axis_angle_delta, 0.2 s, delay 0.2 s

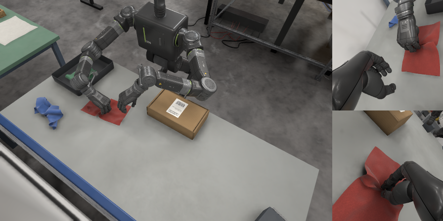R 556 -8 857, 0 1 -100, -18 98 1, 0, tips 14 35 125, 22 49 125, 5 52 126, -12 47 122, -27 49 109. L 539 159 993, 0 0 -100, -76 65 0, 27, tips 15 -26 124, 21 -68 125, 4 -68 125, -13 -68 122, -28 -70 109. Base. Camera 1019 671 1883, -51 -31 -80, -55 83 3

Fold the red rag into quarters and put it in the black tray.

right position: 0.0 0.0 0.9; rotation: -0.54 0.79 -0.29 0.2; gripper: 0.0; thumb: 0.5 3.6 -1.7; index: -0.3 -1.9 -0.9; middle: -0.1 -1.0 -0.5; ring: 0.0 0.0 0.0; little: 0.0 0.0 0.0
left position: 0.0 0.0 0.0; gripper: 2.7; thumb: 0.0 0.0 0.0; index: 0.0 0.0 0.0; middle: 0.0 0.0 0.0; ring: 0.0 0.0 0.0; little: 0.0 0.0 0.0
base: 0.0 0.0 0.0
